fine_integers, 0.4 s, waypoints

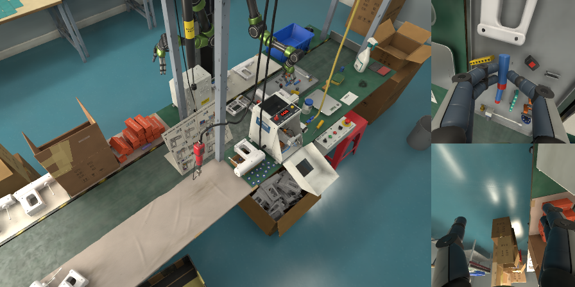R -4 -460 994, -4 -31 -95, 99 -14 0, 126, tips 0 -75 146, 12 74 147, -12 74 147. L 558 272 815, 27 2 -96, -96 -11 -27, 12, tips 0 14 145, 12 -15 146, -12 -14 146. Base. Camera 1433 -1155 2251, -45 37 -81, 64 77 0
-419,-46048,99413,21962,19148,-3444,12610,0,-7490,14557,1151,7366,14673,-1152,7366,14673,55810,27197,81471,-21879,19535,-2863,1176,0,1433,14460,1152,-1464,14634,-1151,-1441,14639,0,0,0

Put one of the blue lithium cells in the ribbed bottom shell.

-437,-46075,99400,21957,19145,-3438,12610,0,-7483,14560,1152,7360,14675,-1151,7360,14675,52711,16631,82041,-26924,14067,-2331,0,0,528,14130,1151,-748,14384,-1151,-684,14356,4,8,0
